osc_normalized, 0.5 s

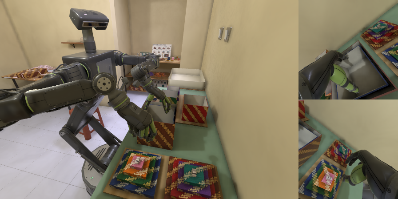R 454 -383 238, -1 0 -100, 100 0 -1, 38, tips 15 20 124, 24 74 126, 6 73 125, -10 40 66, -22 39 60. L 458 -122 190, -2 -2 -100, -100 -3 2, 96, tips 15 13 123, 21 -101 126, 4 -106 125, -13 -107 122, -28 -104 102. Base. Camera 574 -729 581, -22 85 -47, 97 25 0

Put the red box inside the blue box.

[0.000, 0.000, 0.000, 0.000, 0.000, 0.000, 0.21, 0.000, 0.000, 0.000, 0.000, 0.000, 0.000, 0.000, 0.000, 0.000, 0.000, 0.000, 0.000, 0.000, 0.000, 0.000, 0.243, 0.290, 0.303, 0.001, -0.002, -0.015, -1.00, 0.000, 0.000, 0.000, 0.000, 0.000, 0.000, 0.000, 0.000, 0.000, 0.000, 0.000, 0.000, 0.000, 0.000, 0.000, 0.000, 0.000, 0.000]
